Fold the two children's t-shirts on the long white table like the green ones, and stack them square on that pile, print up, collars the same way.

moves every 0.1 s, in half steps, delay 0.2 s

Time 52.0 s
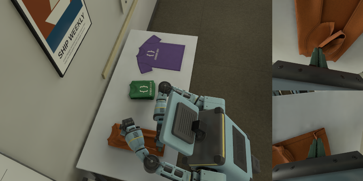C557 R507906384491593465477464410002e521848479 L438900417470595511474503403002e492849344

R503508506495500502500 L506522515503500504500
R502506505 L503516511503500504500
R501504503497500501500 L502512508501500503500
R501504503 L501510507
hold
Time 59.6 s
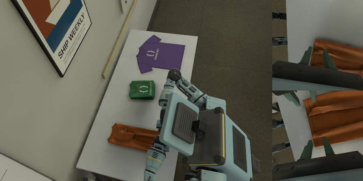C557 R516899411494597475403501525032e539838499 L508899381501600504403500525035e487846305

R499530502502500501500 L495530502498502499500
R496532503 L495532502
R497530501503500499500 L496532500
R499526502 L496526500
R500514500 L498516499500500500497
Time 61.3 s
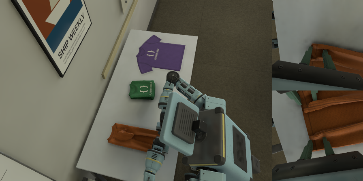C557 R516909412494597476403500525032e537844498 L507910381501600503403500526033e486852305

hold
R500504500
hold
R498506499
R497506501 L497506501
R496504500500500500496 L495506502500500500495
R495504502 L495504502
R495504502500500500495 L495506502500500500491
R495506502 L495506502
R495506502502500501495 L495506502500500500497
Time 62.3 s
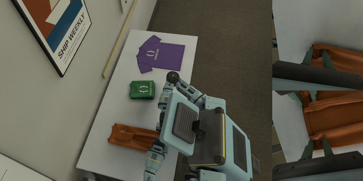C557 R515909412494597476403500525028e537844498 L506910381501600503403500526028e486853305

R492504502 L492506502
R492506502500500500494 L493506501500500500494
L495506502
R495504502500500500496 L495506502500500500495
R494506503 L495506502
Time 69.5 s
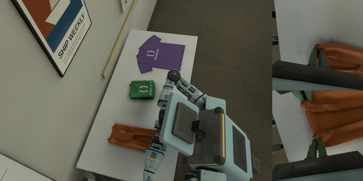C557 R511898413489597478403495526007e538838498 L502898382497600504403496525007e487846305

R497446501501500503500 L497446501500500504500e504464500
R497446501503500504500 L497448501500500504500e504462500
R496446500502500505500 L495448502502500505500
R496448500 L495450502
R494448503501500503500 L492448502501500503500
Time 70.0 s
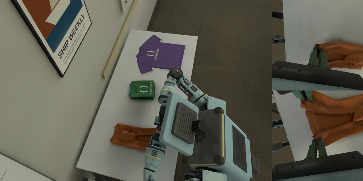C557 R510884413485597479404491525007e541830498 L501884383492600505404491525007e488837305

R491448504503500504500 L491450504500500504500
R487450502503500504500 L488450505502500505500
R487456502501500503500 L487456502
R489462503e495502497 L487462502501500503500
R492472502501500503500e494506499 L491472504
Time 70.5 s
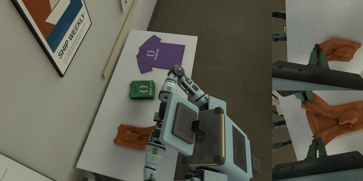C557 R508870414482596480404487525007e542824497 L499870384489599506404487525007e490830306

R493482501 L494482503
L497492501
L498496499
hold
hold
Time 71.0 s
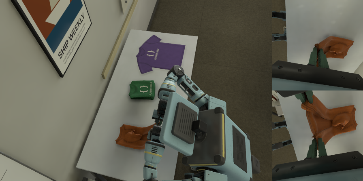C557 R506864414481596480404486525007e541825496 L497864384488599506404487525007e491828307

hold
R499500502
R496500503 L495500502
R491500504 L491500504
R483500507 L485500508
R477498508 L479500509502502501500
R474498511 L474500511
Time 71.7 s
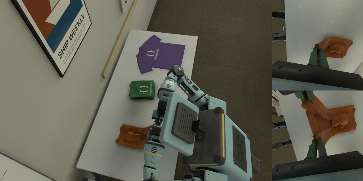C557 R505864415480596481404486525007e541825496 L496864384488599506404487524007e491828307

R469500511 L469498511e502494505
R461500513497500501500 L464498512499500502500e501496507
R458500514 L458498514e499502511
R453500515 L453502515e498506512
R449500514 L448502515
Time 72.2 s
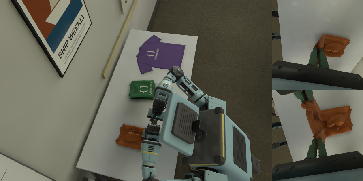C557 R496864418481596479404486525007e540828496 L487864387487599507404486525007e490828309

R449502514 L448502515
R451504515 L451502515
R454508514 L454506514
R454514514 L454514514
R455522512 L456522515502500501500
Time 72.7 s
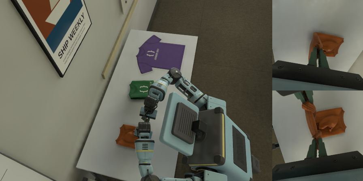C557 R483865421481596479404486525007e536830493 L473865391487599506404486525007e489830314

R455528512e487510491 L457528513
R458532511 L459530512
R462532511 L461532513
R462534511 L461534513
R463534510 L462534511
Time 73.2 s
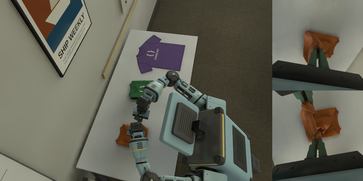C557 R471872424481596479404486525007e532834490 L462872394487599507404486525007e488835318

R466538509 L465536510e499514515
R467538510 L467538510e499512515
R466538509 L467538510
R465538510 L465538510
R465538510 L465536510
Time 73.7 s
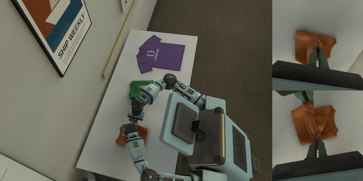C557 R461882427481596479404486525007e528840488 L452882397487599507404486525007e488840323

R466538509 L467536511
R467538510502500501500 L467538511
R467536510 L465538510
R467536510 L467536510
R468534508 L470532509
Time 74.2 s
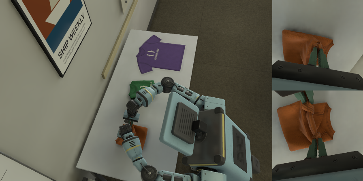C557 R453891429481596480404486525007e525844485 L443891399487599507404486525007e488845328

R473532508 L473530508
R476526507 L476526507
R481522506 L480522507
R485518503 L484520505
R489514503 L487514502
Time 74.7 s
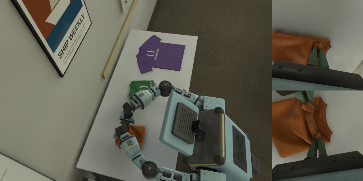C557 R444901431481596480404486525007e521850479 L435900401487599507404486525007e489850337

R492510502 L492508502
L496504503
L497502501
R498500499
hold
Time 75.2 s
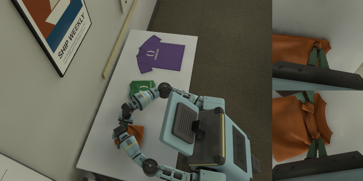C557 R442903432481596480404486525007e520851478 L433903402487599507404486525007e490851339

R500500500
hold
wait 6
R505494498 L503494499
R511486497 L505486498
R516484495 L506486497501500498500
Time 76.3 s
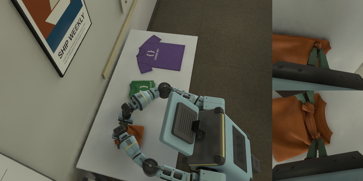C557 R442903432481596480404486525007e520851478 L433903402487599507404486525007e490852339

R519490494 L506490497
R515500497 L504500497
R513508498e503494506 L503508499
R509516496 L503516499
R506518497 L502516501
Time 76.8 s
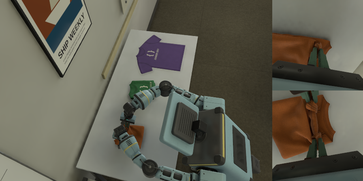C557 R446901431480596480404486525007e522849481 L434901401488599507404486525007e489850337

L500514500
hold
L500500500
hold
hold
hold
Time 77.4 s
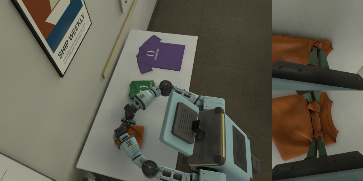C557 R447904430481596480404486525007e523850482 L434904401488599507404486525007e489852337

R500502500
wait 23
R495498502 L499498502
R489498503 L497496501
R484498505501500498500 L496496503
R484500505 L495498502
R482502504 L495500502
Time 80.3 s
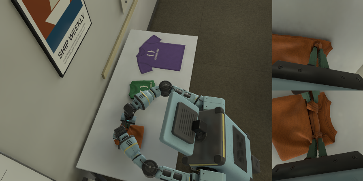C557 R446904431481596480404486525007e522850481 L434903401488599507404486525007e489852337

R483504507501500503500 L495502502501500503500
R484504505 L495506502
R489506503501500503500 L496508500501500503500
R495504502 L497504501
R497502501
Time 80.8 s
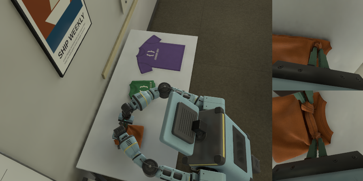C557 R441904432480596480404485525007e520851478 L433904402486599508404485525007e490852338

hold
R500500500
R500500500500500500510 L498500499500500500509
R497502501501500503500 L497502501501500503500
R492502502502500505511 L495504502502500505506
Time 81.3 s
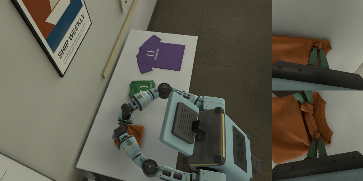C557 R441905432480596481404485525007e520851477 L432904402486599508404484525008e490852338

R488502505502500508500 L490504501501500507500
R484502505501500510500 L485504503502500508500
R478504506503500511500 L478504506503500511500
R474504506504500514500 L473504508504500514500
R473502508503500515500 L473502508504500514500e500496500
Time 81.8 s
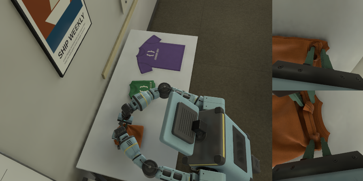C557 R438905433474595482406478525021e520851478 L430905402480598509406478525021e489853337

R473502508503500515500 L473502508504500514500
R470498509505500516500 L470498509505500516500
R468496508505500516500 L469496511505500516503
R476494507504500514500 L474494506504500514500
R483492507503500511504 L484492505503500511500
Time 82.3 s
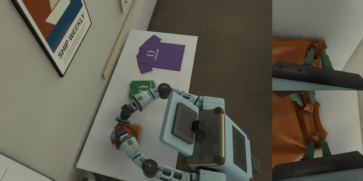C557 R429905435459590486410463523021e520852478 L421905404465593513410463524024e489853338

R491486504502502508500 L491486500502500508500
R498482504501502503504 L498482499503500504504
R503478504 L500478496
R504476505 L503476495
R505476503 L503474495
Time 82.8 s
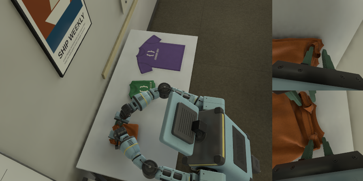C557 R427901436454588487412458523027e520851478 L419901405460591514412458523028e489852336

R506476501 L504476493
R506478501 L504480493
R506484501500500500503 L502486496498500499503
R504492502 L501492498
hold
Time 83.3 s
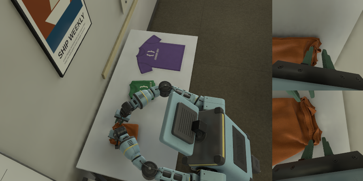C557 R428896437454588487412458523027e521848479 L420896403460591514412458523028e488849334

hold
L500500500
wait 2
R502498496500496500503 L501498494
R504498493503494499505 L500496487
R507498492505492498500 L498496478500498500500
R508496489505488498511 L499496472499498497503
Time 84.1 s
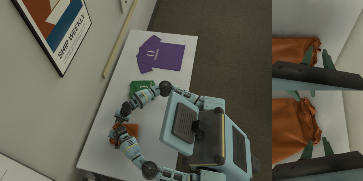C557 R429895437454588487412458522030e522848480 L420895402460591514412458523031e488848333

R509494487508486498500 L500494466500498496500e495488468
R510494485509484496514 L500492459500496496503
R514494483511480497500 L500492454498496495500
R515496481511478497508 L501492453498496495500
R514496478514476496500 L503492452498496495500
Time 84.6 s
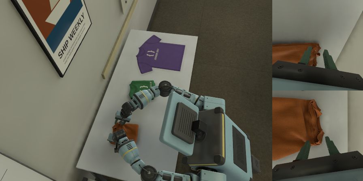C557 R431894434458590487410458510049e521846479 L420893394462592513411460521037e487846326

R514496478515474494507 L505492453498496495503
R512498482514474496500e492484485 L505494457497496494500
R510500485514474496505e494488485 L506496464498498492500
R510500485514472496500 L510498469499500493500
R509502484512474495506 L510498469499500493500
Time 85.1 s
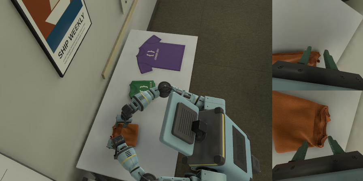C557 R435893429463592489409462484064e520844476 L421891382466594510408465518040e486845316

R509502484512474495500 L511498472498500492500
R508502486513474498506 L512498474498500492503
R508502489513474498500 L513498475499500493500
R507502488514474496505 L512498474497500494500
R505502487514474496500 L512498477497500494500
